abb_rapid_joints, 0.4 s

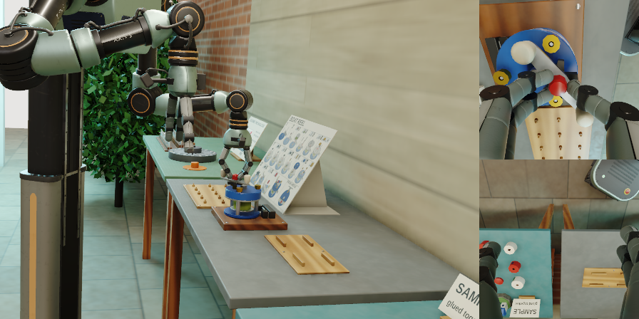R joints 0 54 125 59 -108 -91, 384 -370 349, 3 0 -100, -50 87 -1, 126, tips 0 -75 146, 12 74 147, -12 74 147. L joints -11 10 111 9 -100 24, 358 276 155, 0 0 -100, -93 -36 0, 13, tips 0 17 145, 12 -14 147, -12 -13 147. Torso joints 931. Base. Camera 739 -1454 519, -21 96 -18, 97 22 7
T_ROB_R: MoveAbsJ [0.1,54.0,125.1,58.6,-108.4,-90.7], vmax, fine, tool0;
T_ROB_R: g_MoveTo 126.1;
T_ROB_R: Set_thumb [0.0,-74.9,145.6];
T_ROB_R: Set_index [11.5,73.7,146.7];
T_ROB_R: Set_middle [-11.5,73.7,146.7];
T_ROB_L: MoveAbsJ [-10.8,9.5,111.1,9.4,-99.8,24.3], vmax, fine, tool0;
T_ROB_L: g_MoveTo 13.3;
T_ROB_L: Set_thumb [0.0,16.6,145.2];
T_ROB_L: Set_index [11.5,-14.2,146.6];
T_ROB_L: Set_middle [-11.5,-13.3,146.5];
Set_torso [930.7];
Set_base [0.0,0.0,0.0];

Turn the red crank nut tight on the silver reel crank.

T_ROB_R: MoveAbsJ [0.2,53.9,125.0,58.6,-108.5,-90.8], vmax, fine, tool0;
T_ROB_R: Set_index [11.5,73.6,146.8];
T_ROB_R: Set_middle [-11.5,73.6,146.8];
T_ROB_L: MoveAbsJ [-10.4,9.2,110.9,9.1,-100.3,66.7], vmax, fine, tool0;
T_ROB_L: g_MoveTo 18.6;
T_ROB_L: Set_thumb [0.0,19.6,145.2];
T_ROB_L: Set_index [11.5,-17.2,146.6];
T_ROB_L: Set_middle [-11.5,-14.8,146.6];
Set_base [-0.1,0.0,0.0];
